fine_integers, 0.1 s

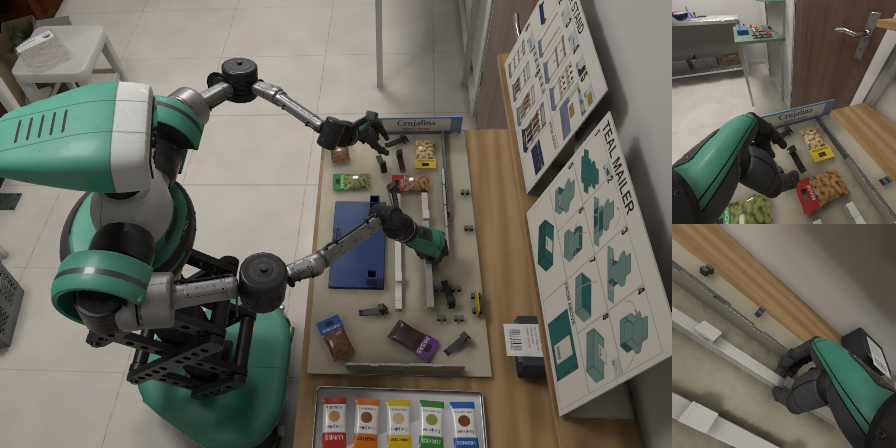R 668 94 832, 1 0 -100, 100 3 1, 11, tips 15 34 124, 24 60 125, 6 59 125, -10 40 62, -21 40 56. L 557 372 943, 58 0 -81, -1 -100 0, 22, tips 15 -21 124, 15 -73 126, 6 -43 74, -10 -40 66, -21 -39 60. Base. Camera 575 -680 2079, -10 57 -82, 100 6 -7
66845,9434,83154,21838,22487,187,1064,1533,3369,12420,2385,5950,12521,633,5915,12546,-977,4031,6217,-2081,3952,5635,55696,37156,94315,29912,-193,9567,2194,1516,-2107,12437,1488,-7302,12556,606,-4300,7351,-987,-4005,6618,-2099,-3854,5977,0,0,0

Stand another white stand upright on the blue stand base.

66837,9353,86608,21842,22485,204,0,1720,5476,11635,2228,5012,12209,557,4767,12041,-977,4031,5917,-2081,3952,5435,55683,37143,94341,29912,-194,9571,2200,1502,-2119,12436,1495,-7178,12553,587,-4335,7368,-993,-4014,6561,-2144,-3864,5898,6,4,0
